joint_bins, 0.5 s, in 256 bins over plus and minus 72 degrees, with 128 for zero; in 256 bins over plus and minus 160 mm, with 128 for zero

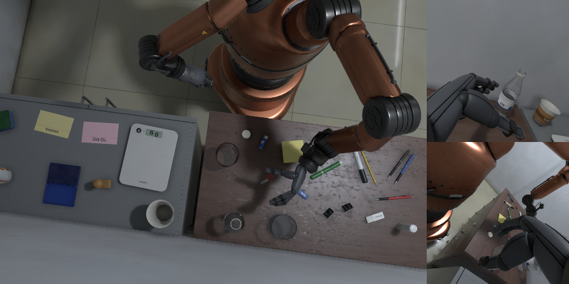R joints -60 73 -67 97 -108 -90 26, 395 51 1055, 0 0 -100, -62 78 1, 50, tips 13 8 105, 20 70 106, 5 70 105, -8 34 56. L joints 65 46 3 121 126 71 -112, 408 439 998, 82 -49 -30, -52 -86 -2, 81, tips 12 11 103, 17 -86 105, 3 -90 105, -11 -90 102. Torso joints 236. Camera 577 363 2216, -9 -11 -99, -79 61 0

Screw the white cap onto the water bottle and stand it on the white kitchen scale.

113 138 140 131 157 149 155 157 128 128 128 128 128 128 128 128 128 128 128 128 125 130 134 120 149 126 131 255 128 128 128 128 128 128 128 128 128 128 128 128 128
